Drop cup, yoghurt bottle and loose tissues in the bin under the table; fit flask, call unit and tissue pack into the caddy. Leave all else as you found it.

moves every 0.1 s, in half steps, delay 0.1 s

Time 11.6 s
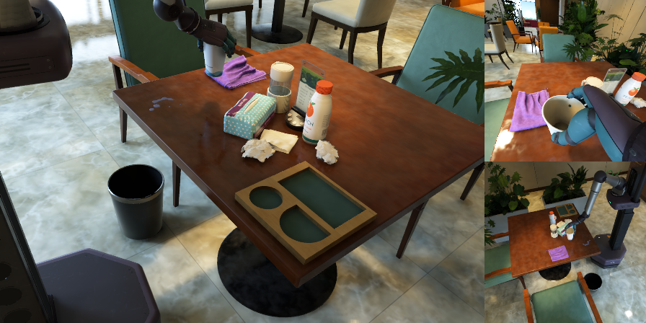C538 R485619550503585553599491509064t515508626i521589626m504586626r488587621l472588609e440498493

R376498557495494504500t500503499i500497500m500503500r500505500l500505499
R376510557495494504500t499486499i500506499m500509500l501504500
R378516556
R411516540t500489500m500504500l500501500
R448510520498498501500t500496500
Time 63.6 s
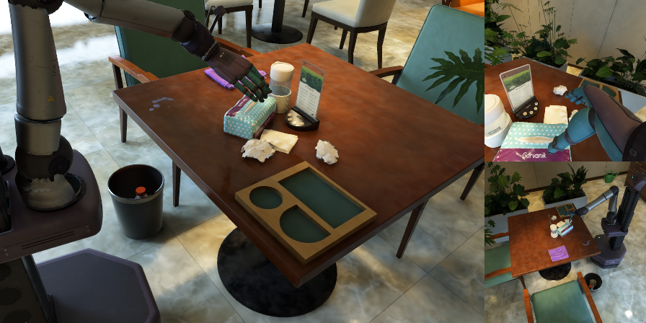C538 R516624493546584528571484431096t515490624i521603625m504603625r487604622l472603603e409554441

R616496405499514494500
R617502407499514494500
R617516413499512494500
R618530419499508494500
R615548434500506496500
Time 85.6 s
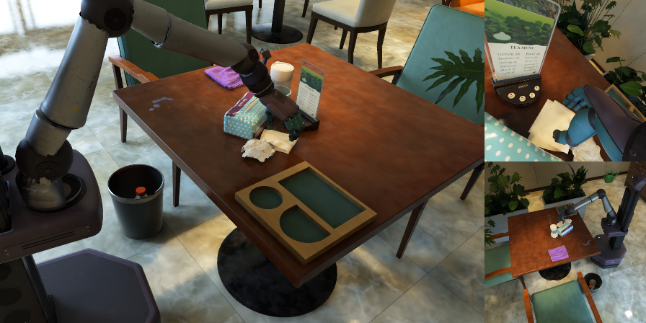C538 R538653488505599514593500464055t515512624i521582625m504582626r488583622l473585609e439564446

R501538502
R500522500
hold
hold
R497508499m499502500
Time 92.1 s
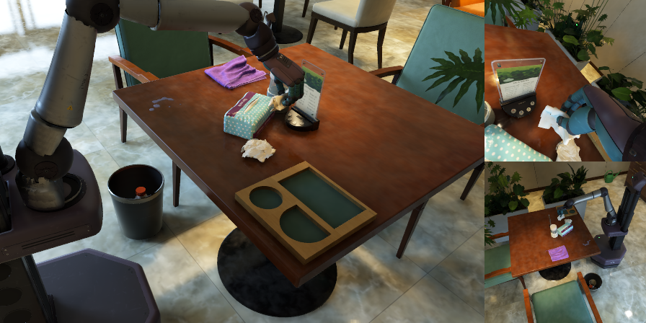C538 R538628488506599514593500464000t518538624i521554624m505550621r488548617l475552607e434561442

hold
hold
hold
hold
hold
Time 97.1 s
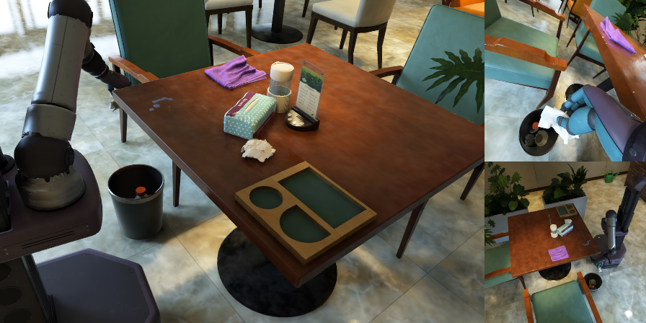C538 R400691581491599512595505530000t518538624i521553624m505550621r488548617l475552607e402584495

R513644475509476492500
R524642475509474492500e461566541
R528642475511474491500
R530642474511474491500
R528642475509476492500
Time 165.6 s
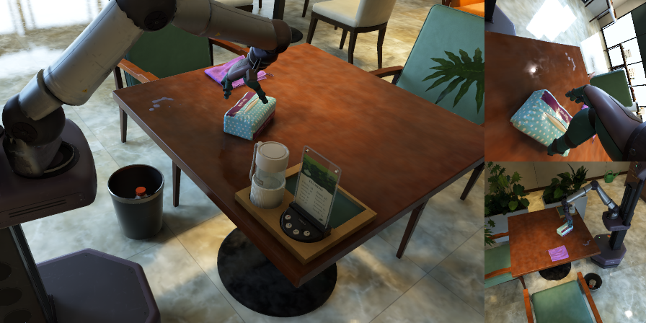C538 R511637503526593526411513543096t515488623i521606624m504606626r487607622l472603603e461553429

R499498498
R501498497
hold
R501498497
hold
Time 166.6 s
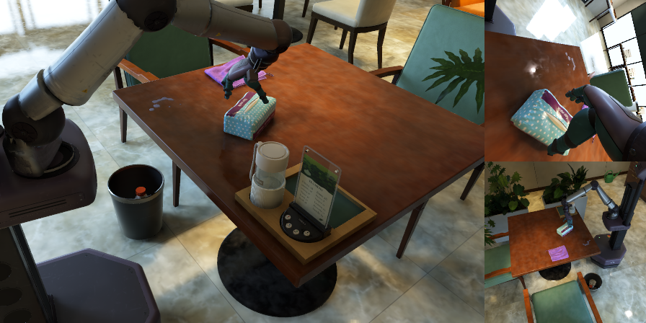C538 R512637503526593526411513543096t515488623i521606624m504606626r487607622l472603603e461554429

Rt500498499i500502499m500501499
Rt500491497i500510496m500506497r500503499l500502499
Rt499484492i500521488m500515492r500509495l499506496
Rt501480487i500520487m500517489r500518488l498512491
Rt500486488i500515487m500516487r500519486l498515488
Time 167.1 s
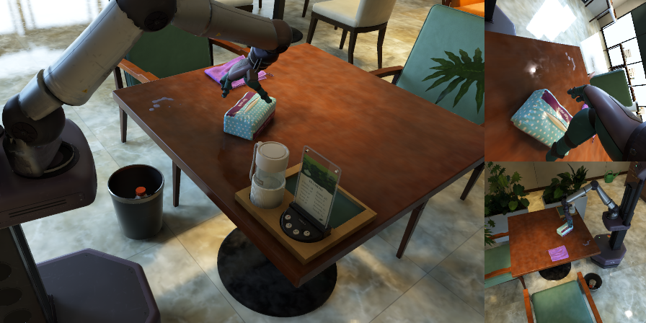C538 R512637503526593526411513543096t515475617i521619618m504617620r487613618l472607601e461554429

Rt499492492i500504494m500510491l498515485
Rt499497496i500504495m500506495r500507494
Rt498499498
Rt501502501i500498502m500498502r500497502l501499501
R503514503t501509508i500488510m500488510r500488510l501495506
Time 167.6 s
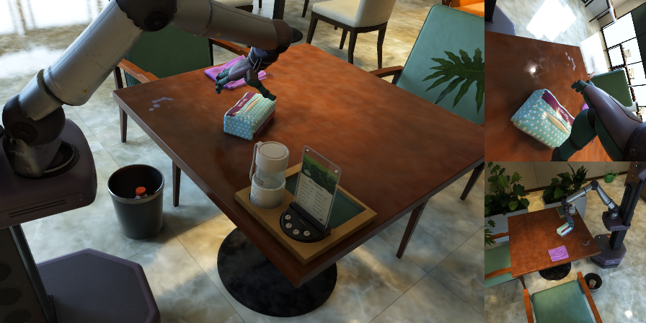C538 R512637503526593526411513543096t514464607i521629608m504630609r487630605l470621588e461554429

R508536508t501512509
R512556512t500510507i500493505m500494504r500495504l501496504
R515564515501500502500t500503502i500497501r500497502
R513562514t500504502i500493503m500497500l500499501
R511556511t500497498i500499500m500498501
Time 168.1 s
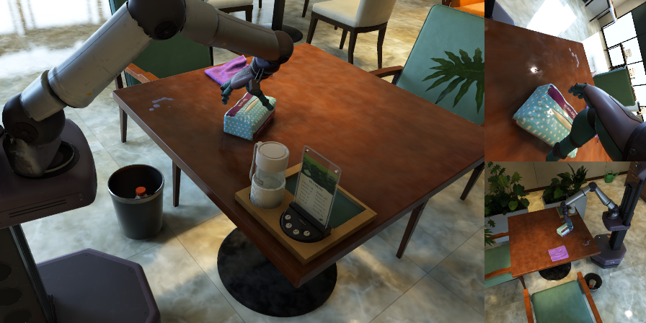C538 R514645505525593526411512543096t515476616i521617617m504619617r487619615l472615595e465558431

R508542508t500499500i500501500m500499502
Rt500504502i500498501m500499501
Rt500499499i500501500m500500501
Rt500499499
Rt500499500
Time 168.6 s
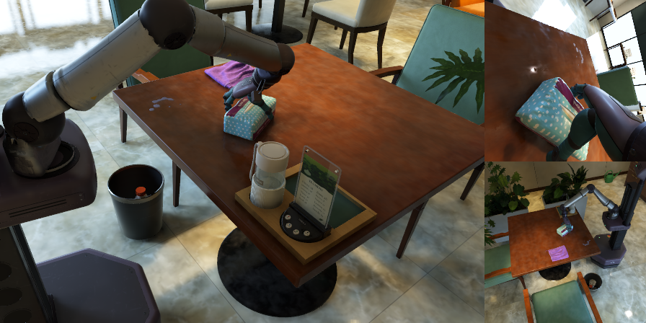C538 R515652507525593526410512543096t515477617i521615618m504617619r487618615l472615595e468562432

hold
Rt500505503i500492505m500491505r500491505l500492506
Rt500512506i500488507m500487506r500487506l500489508
Rt500511506i500487506m500487505r500488505l500490507
Ri500486503m500488502r500489502l501490506
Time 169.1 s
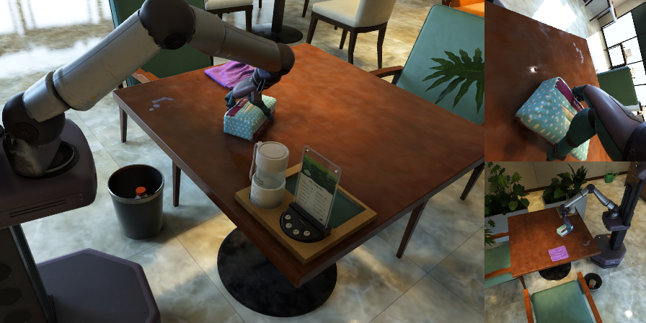C538 R515652507525593526410512543096t515484621i521608623m504607624r487608620l471606601e469562432

Rt500512502i500490501m500488500r500486501l501492504
R499500498t500511501i500488500m500488500r500488500l501491504
Rt500508501i500493500m500495500r500495500l500498501
Rt500503501i500497501m500499501r500495500l500497501
Rt500513502i500494501m500497500r500494500l500494502
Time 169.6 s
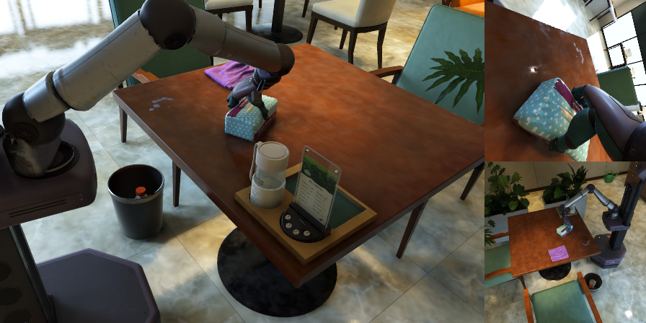C538 R515652507525593526410512543085t515494624i521594625m504594625r487593622l472595607e469563432

Rt500522502i500489501m500494500
Rt501526501i500487501m500493500
hold
Rt501519499i500490500m500495499r500496500l500498500
Rt500517499i500490499m500495499r500495500
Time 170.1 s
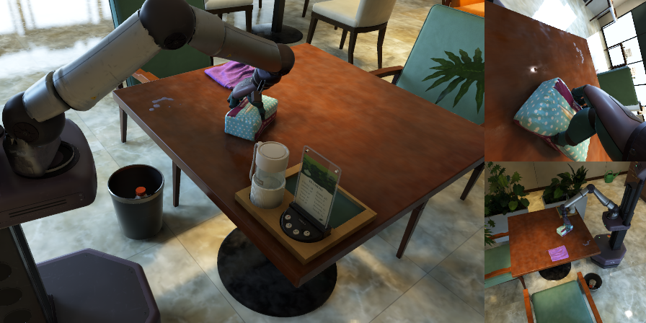C538 R515652507525593526411512543068t516506625i521589626m504590626r487590622l472589609e469562432

Rm500494500r500494500l500497500
Rt500512499m500494500r500493500l500496500
Rt500507499i500494500m500496500r500493500l500496500
Rt499505500i500496500r500493500
Rt499505500l500498500
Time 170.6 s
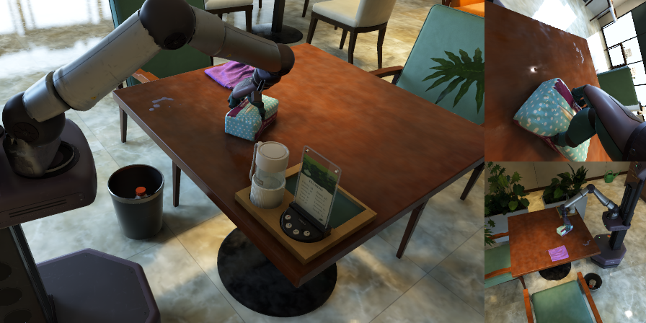C538 R515652507525593526410512543066t516505624i521586625m504587625r487586622l472584609e469563432

Rt499506500i500497500
Rt499506500m500498500
Rt499506500i500497500
hold
Rt499507501i500497500
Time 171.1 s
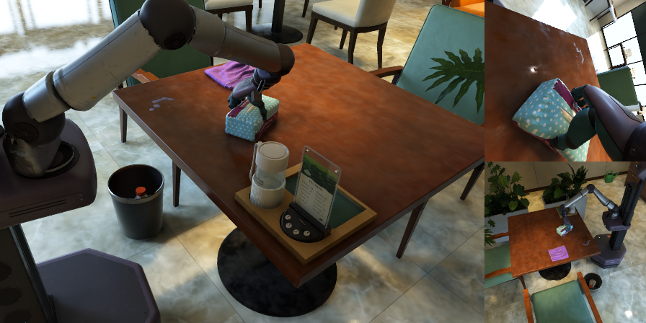C538 R515652507525593526410512543072t516500624i521587625m504587625r487584622l472582609e469563432

Rm500498500
Rt499507501
hold
Ri500497500
Rt499508500
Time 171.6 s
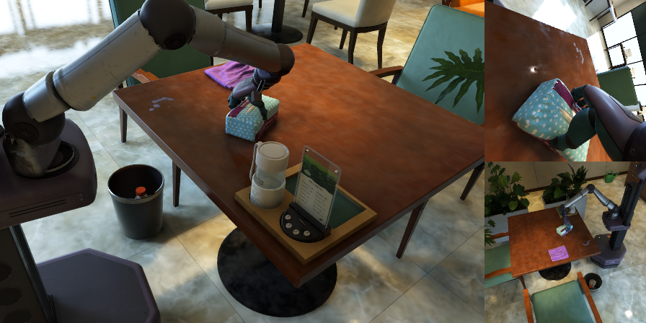C538 R515652507525593526410512543074t516498624i521587625m504587625r487584622l472582609e469563432

hold
hold
hold
hold
R497466499
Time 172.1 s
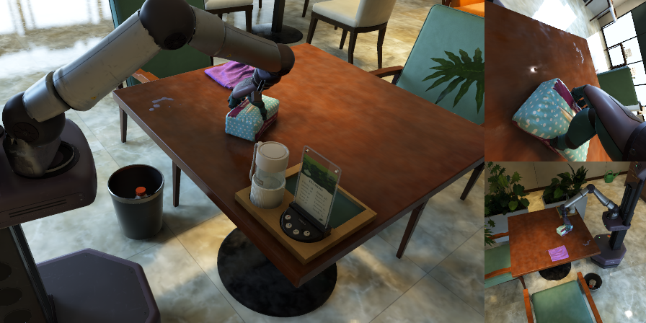C538 R515652507525593526410512543072t516500624i521588625m504587626r487584622l472582609e469563432

R499436498500502500500
R504404490500514500500
R507394480500526500500
R512406471500538500500
R515424468500544500500
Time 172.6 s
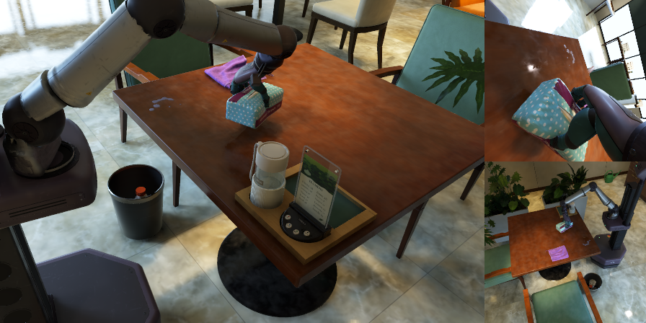C538 R516640506526593524413512548072t516500624i521588625m504587626r487584622l472582609e464557431

R517444464500548500500m500498500
R519454464500550500500
R519460462500550500500
R519464464500550500500
R519468462500550500500
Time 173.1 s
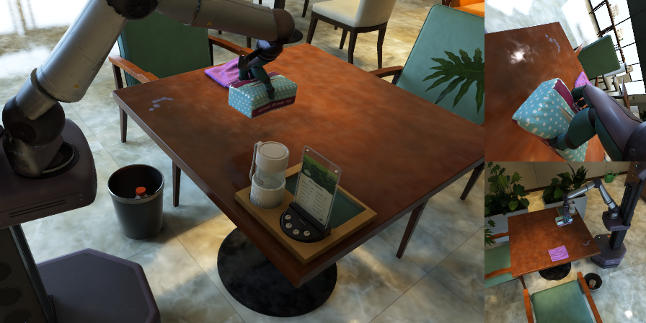C538 R520628498533594513436512576072t516500624i521588625m504587626r487584622l472582609e455548426

R520470459500550500500
R522470456499550498500
R526470450499550498500
R530472444499552498500
R534474438500552500500
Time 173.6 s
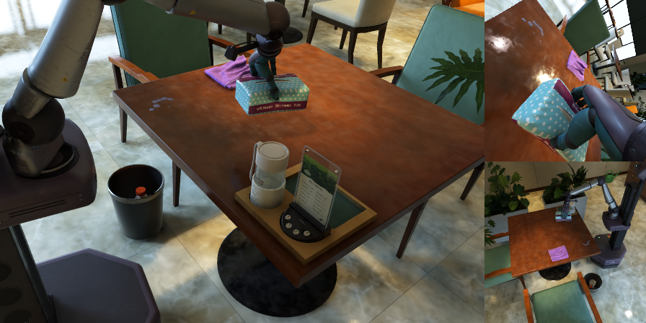C538 R525622489536593501466512593072t516500624i521588625m504587626r487584622l472582609e446542425

R540476426500550500500
R546478415500550500500
R554482401500550500500
R562486389499550498500
R564492384499550498500
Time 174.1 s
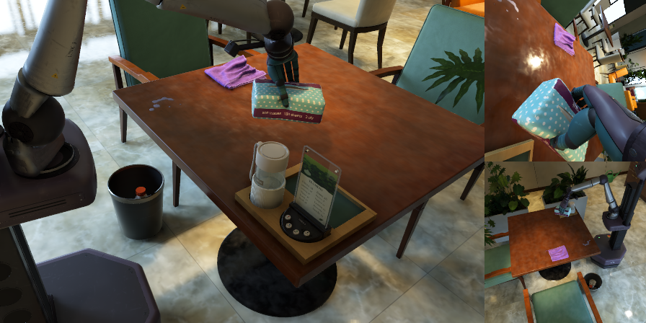C538 R533618474534594489498512599072t516500624i521588625m504587626r487584622l472582609e441539424

R564498384499550498500
R559506393499550498500
R552514402500550500500
R544520414500550500500
R540524424500550500500
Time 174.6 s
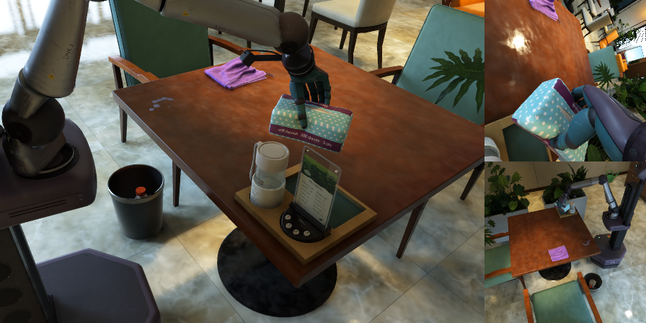C538 R546619450527594477536512593072t516500624i521588625m504587626r487584622l472582609e442540422

R533530434499550498500
R530534442499552498500
R527542445499552498500
R526552448499550498500
R524572455499544498500
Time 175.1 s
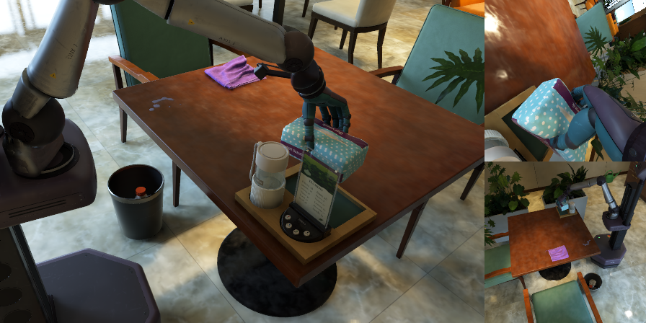C538 R553626436517594469566512574072t516500624i521588625m504587626r487584622l472582609e446541424

R519590464499536498500
R511592476
R503580488
R500550496500504500500
hold
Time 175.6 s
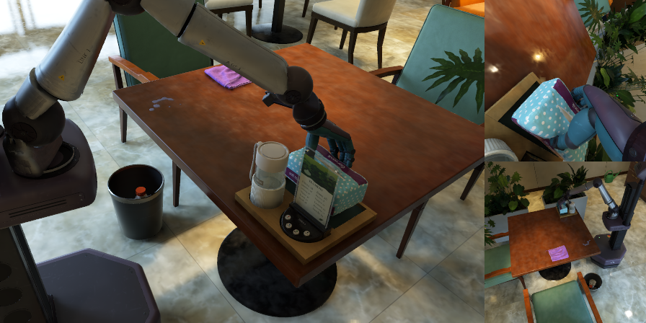C538 R556643430511593466579512560072t516500624i521588625m504587626r487584622l472582609e453546428

R497508499
hold
hold
hold
R496492502498492494500
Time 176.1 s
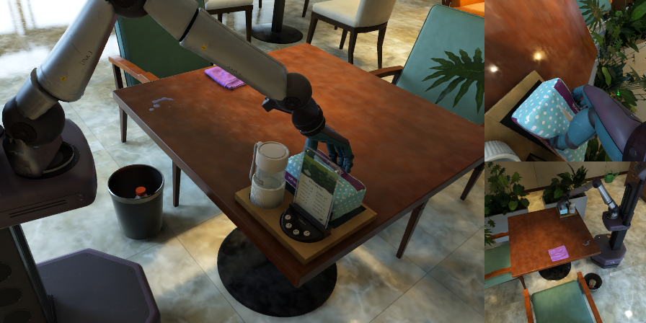C538 R556645430511594466580512559072t516500624i521588625m504587626r487584622l472582609e454548428

R494490501496484491500
R494496501499484492500
R495508498
R497518499
R498522501
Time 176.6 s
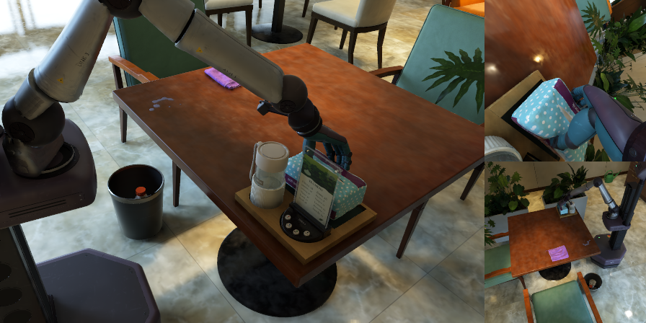C538 R556645430517593466575510565072t516500624i521588625m504587626r487584622l472582609e453547424

R498520501
R498518501
hold
hold
R497500499
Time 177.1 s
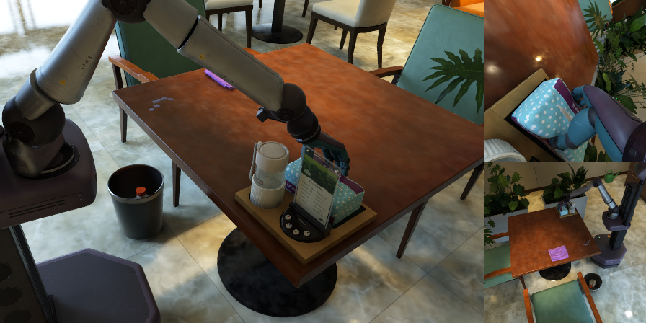C538 R556649430517593467575510565072t516500624i521588625m504587626r487584622l472582609e455548423

hold
hold
hold
hold
Rt499503501i500499501m500501500r501499500l500503500
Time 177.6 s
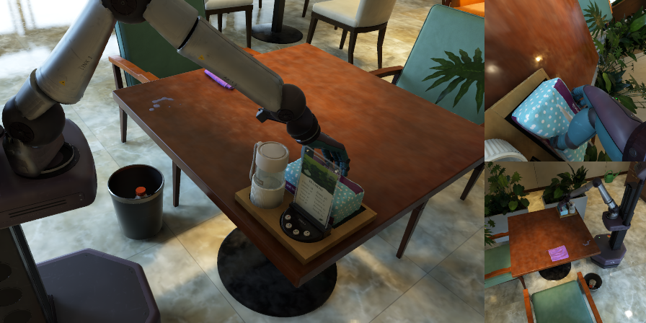C538 R556650430517593467575510565072t516500624i521588625m504587626r487584622l472582609e455548423

R497498499t499494499i501509499m500510499r500511500l500513497
Rt499486497i501519497m500520497r501518499l501518494
Rt499486496i500519495m500521496r500521497l501517493
Rt499488496i500514496m500515497r500520495l500512494
Rt500495498i500506498m500506499r500512497l499508496
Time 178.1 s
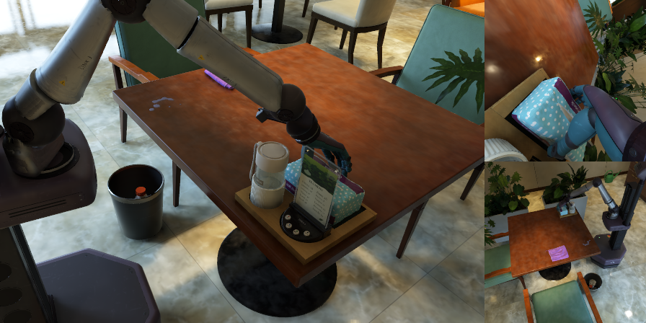C538 R555649430517593467575510565096t515484620i521609621m504609623r487606620l473602602e455548423

Rt500499500i500501500r500504499l499505497
R497500499l499504498
R497498497l500502499
hold
R497498497
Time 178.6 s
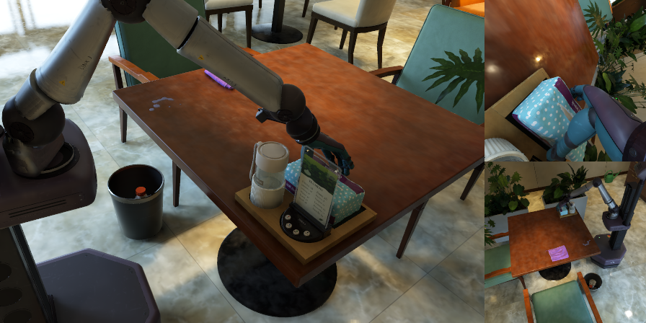C538 R555649430517593467575510565096t515481620i521612621m504613622r487613618l472610598e455548423

R495498498
hold
R495498498
hold
R497500497
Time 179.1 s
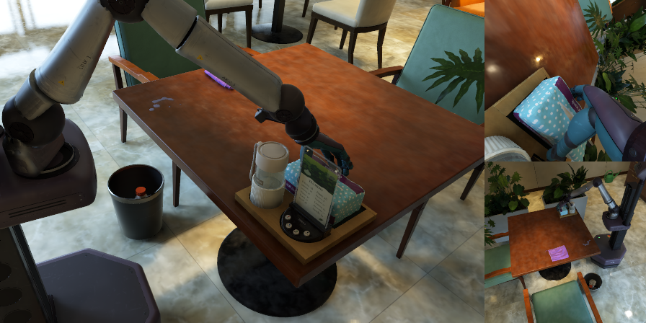C538 R555649430517593467575510565096t515481620i521612621m504613622r487613618l472610598e454548423

hold
R495498498
hold
hold
hold
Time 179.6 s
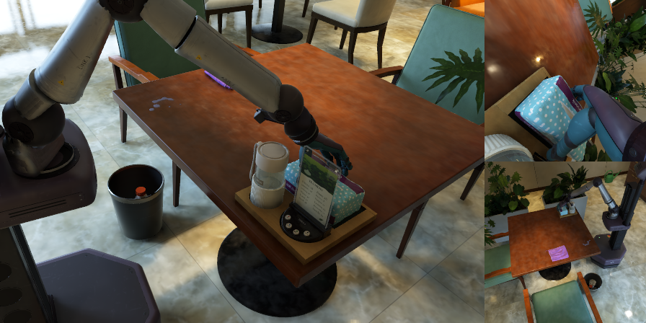C538 R554649429517593467575510565096t515481620i521612621m504613622r487613618l472610598e454548422

hold
R497470503
R495436509
R491398515e454464530
R489374520e445460534
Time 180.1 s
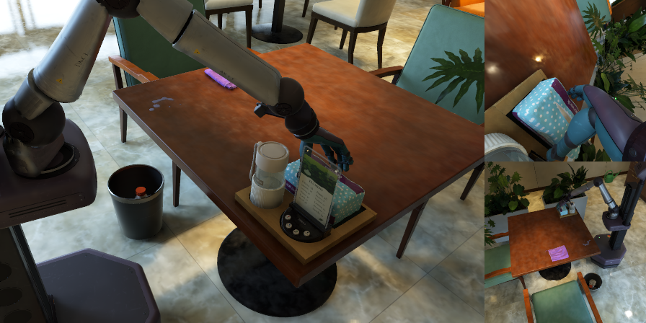C538 R554644430517593467575510565096t515481620i521612621m504613622r487613618l472610598e452546423

R488360523e442462531
R487356525
R474358526
R456366530
R432380529
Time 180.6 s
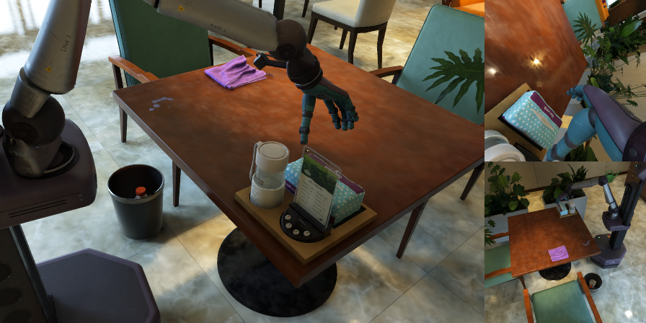C538 R551617435517593467575509565096t515481620i521612621m504613622r487613618l472610598e441539429

R416394527
R416416523
R429436517
R455462511
hold
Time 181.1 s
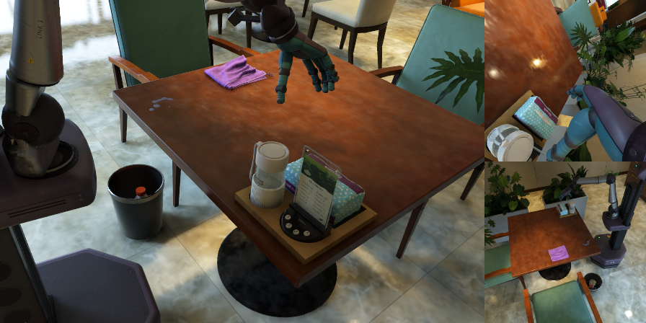C538 R536598440518593467575509565096t515481620i521612621m504613622r487613618l472610598e423531430

hold
hold
hold
hold
hold
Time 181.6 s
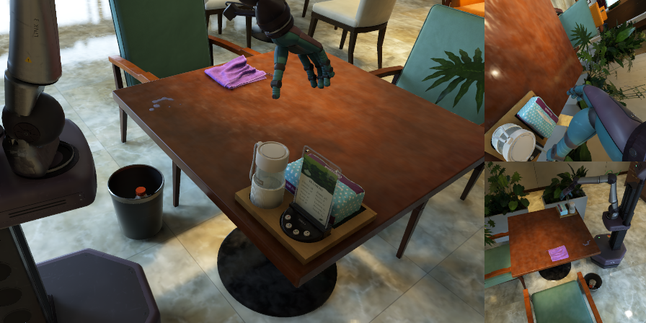C538 R535597441517593467575510565096t515481620i521612621m504613622r487613618l472610598e420531430

hold
hold
hold
hold
hold
